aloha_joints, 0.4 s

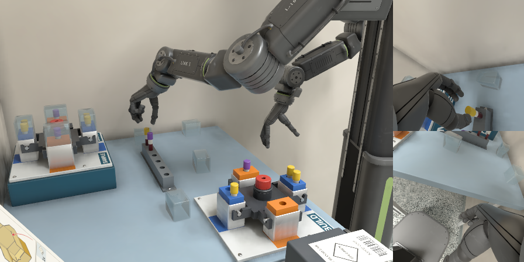R joints -51 12 -14 120 3 -51 22, 119 -129 838, -39 22 -90, 92 1 -39, 81, tips 13 -10 103, 18 89 104, 3 90 105, -11 90 102, -24 88 86. L joints 39 9 -65 74 16 -56 39, 538 -48 934, 0 0 -100, -91 40 0, 32, tips 12 -17 105, 20 -61 106, 5 -61 105, -8 -34 55, -17 -33 50. Torso joints 919. Base. Camera 383 956 1287, 1 -93 -36, -100 -1 0
[0.683, 0.152, -1.134, 1.297, 0.283, -0.982, 0.677, 0.39, 0.012, -0.017, 0.105, 0.020, -0.061, 0.106, 0.005, -0.061, 0.105, -0.008, -0.034, 0.055, -0.017, -0.033, 0.050, -0.896, 0.208, -0.239, 2.094, 0.053, -0.890, 0.379, 1.00, 0.013, -0.010, 0.103, 0.018, 0.089, 0.104, 0.003, 0.090, 0.105, -0.011, 0.090, 0.102, -0.024, 0.088, 0.086, 0.919, 0.000, 0.000, 0.000]

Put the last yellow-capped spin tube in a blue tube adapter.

[0.671, 0.142, -1.138, 1.250, 0.274, -0.941, 0.674, 0.29, 0.013, -0.021, 0.105, 0.020, -0.059, 0.106, 0.005, -0.059, 0.105, -0.009, -0.034, 0.055, -0.017, -0.033, 0.049, -0.896, 0.208, -0.238, 2.094, 0.053, -0.890, 0.379, 1.00, 0.013, -0.010, 0.103, 0.018, 0.089, 0.104, 0.003, 0.090, 0.105, -0.011, 0.090, 0.102, -0.024, 0.088, 0.086, 0.919, 0.000, 0.000, 0.000]
